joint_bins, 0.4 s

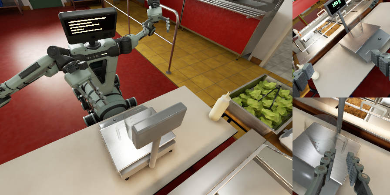R joints 95 52 -58 126 -105 86 53, 545 -118 1020, 70 29 -65, 34 -94 -6, 26. L joints 95 120 -30 130 -43 73 -11, 303 313 1139, 79 -41 -45, -54 -81 -22, 116. Torso joints 233. Camera 960 -174 1460, -58 39 -72, 52 85 4

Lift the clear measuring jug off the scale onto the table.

140 91 98 119 99 168 185 57 128 128 128 128 128 128 128 255 128
